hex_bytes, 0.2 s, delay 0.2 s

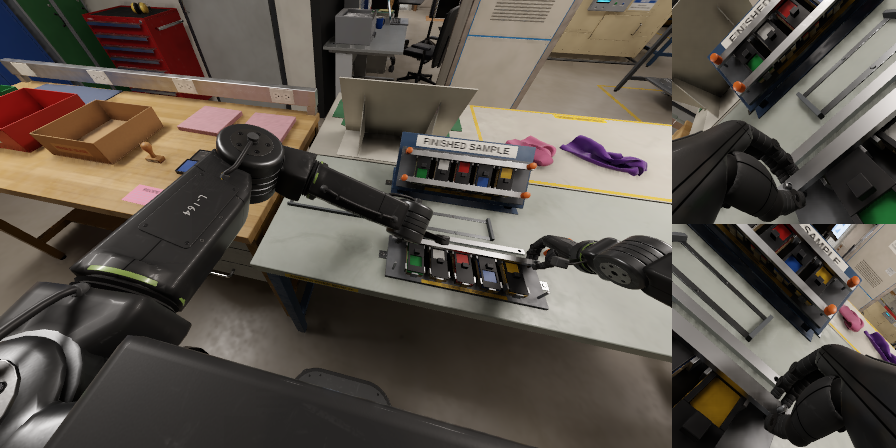R 499 508 277, 0 100 0, 23 0 97, 12, tips 12 26 105, 20 51 105, 4 51 106, -9 36 47, -18 35 43. L 170 506 356, 0 100 0, -23 0 -97, 12, tips 13 -25 105, 20 -49 106, 8 -49 106, -9 -36 47, -18 -35 43. Base. Camera 1428, 0 79 62, 100 0 0

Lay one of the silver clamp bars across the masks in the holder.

7F67FD7FB800800800C077FD7C680480183F801800840803800800800800800800800800800800800800C147FE8398038027C28038097BE804800800800800800800800800800
